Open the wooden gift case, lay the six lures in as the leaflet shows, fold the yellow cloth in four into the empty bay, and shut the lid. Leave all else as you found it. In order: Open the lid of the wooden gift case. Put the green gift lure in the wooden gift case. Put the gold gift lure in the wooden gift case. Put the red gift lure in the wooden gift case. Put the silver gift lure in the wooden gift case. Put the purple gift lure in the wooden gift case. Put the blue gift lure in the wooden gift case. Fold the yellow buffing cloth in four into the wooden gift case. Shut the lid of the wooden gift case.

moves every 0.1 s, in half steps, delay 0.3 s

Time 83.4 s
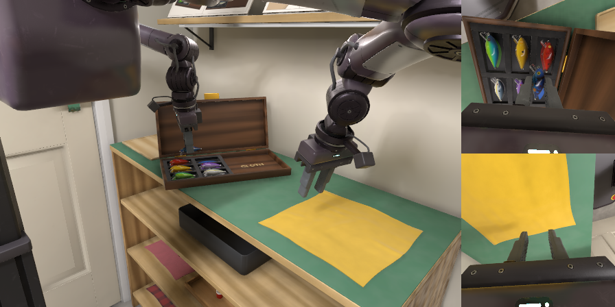C521 R544582402487596527410500457034e544492313 L474586478505599510473491596020e404492497

L501508504
L497500500
hold
hold
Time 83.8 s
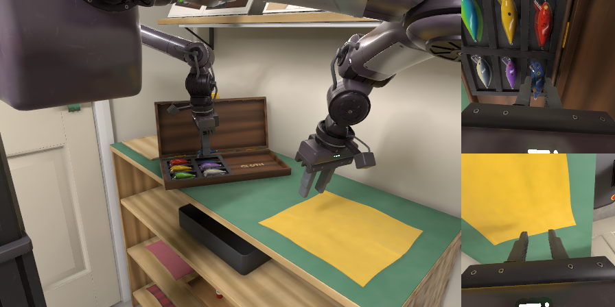C521 R544582402487596527410500457034e544492313 L483591484505599510474491596020e413494495

hold
hold
L496498501
hold
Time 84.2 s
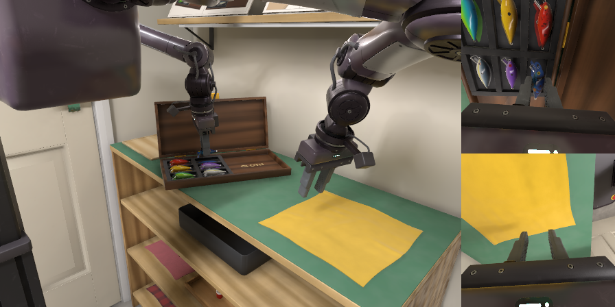C521 R544582402487596527410500457034e544492313 L483591484506599511474491596020e413494495

hold
hold
L497516500
L497530500500500500508
L497526500
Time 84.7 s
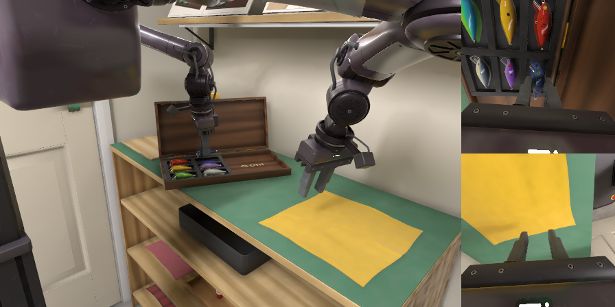C521 R544582402487596527410500457034e544492313 L483591484506599511474491596020e413494495

L499512498
hold
hold
L499500496
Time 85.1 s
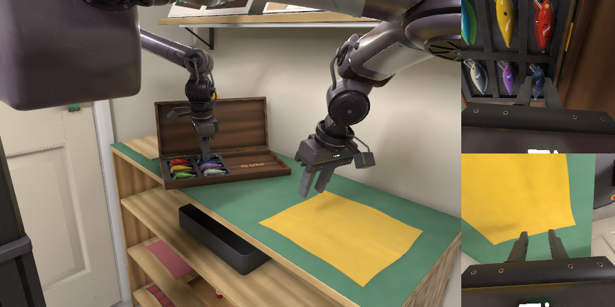C521 R544582402487596527410500457034e544492313 L483595484505599511474491596020e414497495

hold
hold
hold
hold
